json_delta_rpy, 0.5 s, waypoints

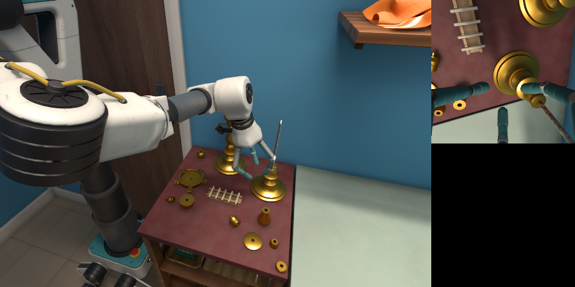R 586 89 139, 25 19 -95, 61 73 31, 44, tips 0 -30 200, 27 21 200, -19 11 198. Camera 619 -445 638, -24 76 -60, 95 30 -1

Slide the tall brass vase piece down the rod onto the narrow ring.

{"arm": {"position": {"x": 3.1, "y": -6.2, "z": -3.1}, "rotation": {"roll": -0.9, "pitch": 1.1, "yaw": 0.0}, "grip": 0.26, "thumb": {"thumb_x": 0.0, "thumb_y": -0.6, "thumb_z": 0.0}, "index": {"index_x": -1.1, "index_y": -5.5, "index_z": 0.0}, "middle": {"middle_x": -5.6, "middle_y": 3.4, "middle_z": 1.0}}}
